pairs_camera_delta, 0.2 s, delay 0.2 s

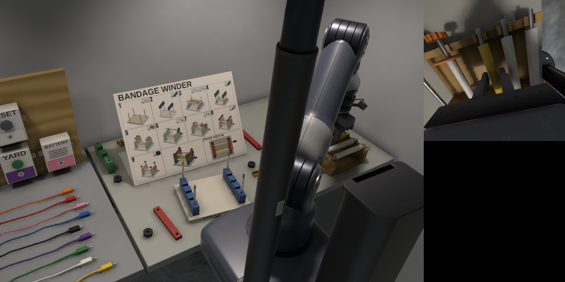R 429 -3 1364, -4 81 59, 50 52 -69, 26. Base. Camera 851, 4 -81 -59

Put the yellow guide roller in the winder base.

position x=+0 y=+0 z=+0 rotation rx=+0.0 ry=+0.1 rz=+0.1 grip=-26 | base forward=+0 left=+0 turn_left=+0.0
